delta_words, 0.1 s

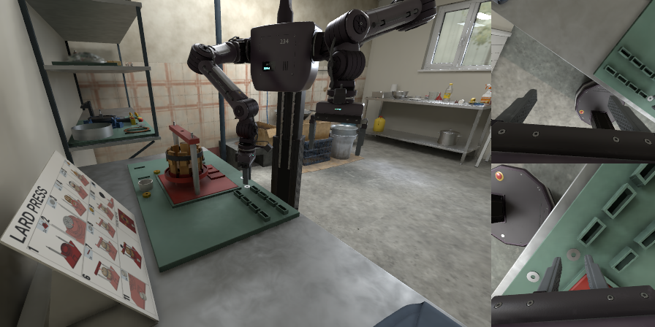R 3 398 844, 0 100 0, -25 0 -97, 35. L 242 186 597, 0 100 0, -87 0 49, 110. Base. Camera 451, 0 36 93, 100 0 0

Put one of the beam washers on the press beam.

R right 1 down 6 tipaway 0 L right 0 tipaway 0 B500500500
